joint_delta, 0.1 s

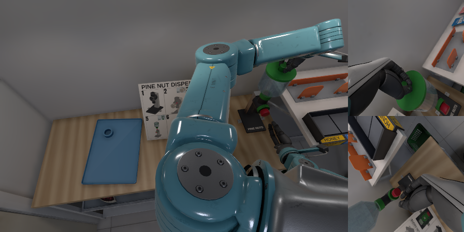R joints 32 15 -85 86 -28 -54 -117, 460 28 191, 85 53 8, 23 -22 -95, 5, tips 15 37 125, 21 57 126, 4 56 125. L joints 76 13 -77 74 37 -81 70, 595 68 364, 3 2 -100, -98 -18 -4, 5, tips 13 -36 122, 20 -47 121, 2 -66 124. Torso joints 548. Base. Camera -25 243 836, 50 23 -84, 37 -93 -3

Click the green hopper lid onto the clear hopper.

R504496501492506505498499t500500500i500500500m500501500 L483497493471496527492495t506471487i499509496m502515495 B500500500
